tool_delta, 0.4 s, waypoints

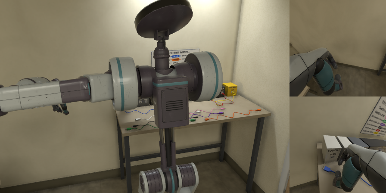R -189 765 1774, -23 97 12, 39 -2 92, 11, tips 24 36 133, 26 81 135, 8 54 93. L -519 599 1296, 15 97 20, 79 0 -61, 11, tips 24 -36 134, 26 -81 135, 8 -54 93. Base. Camera 817, -1 36 93, 100 2 0

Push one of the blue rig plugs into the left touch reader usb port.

R501487495484493474501t500499500i500500500m500500499 L500500500500500500501t500501500i500500500m500501500 B500500500
